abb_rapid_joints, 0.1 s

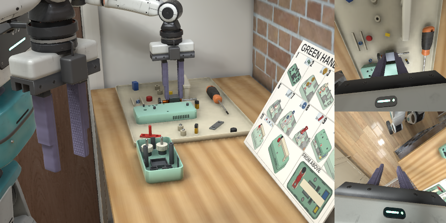R joints 148 74 -123 124 -65 101 -101, 323 -330 236, 0 0 -100, 52 85 0, 49. L joints 105 75 -117 88 94 -78 -64, 437 497 43, 0 0 -100, 97 24 0, 31. Torso joints 383. Base. Camera 529 -1031 574, -7 93 -36, 100 6 -3
T_ROB_R: MoveAbsJ [148.1,74.0,-123.2,123.8,-65.1,101.4,-100.7], vmax, fine, tool0;
T_ROB_R: g_MoveTo 48.9;
T_ROB_L: MoveAbsJ [104.8,75.4,-116.6,88.5,94.0,-77.7,-64.3], vmax, fine, tool0;
T_ROB_L: g_MoveTo 31.5;
Set_torso [383.1];
Set_base [0.0,0.0,0.0];

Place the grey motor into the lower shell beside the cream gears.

T_ROB_R: MoveAbsJ [148.1,74.0,-123.3,123.8,-65.1,101.4,-100.7], vmax, fine, tool0;
T_ROB_L: MoveAbsJ [105.5,75.6,-116.1,88.7,94.1,-78.9,-64.3], vmax, fine, tool0;
T_ROB_L: g_MoveTo 0.6;
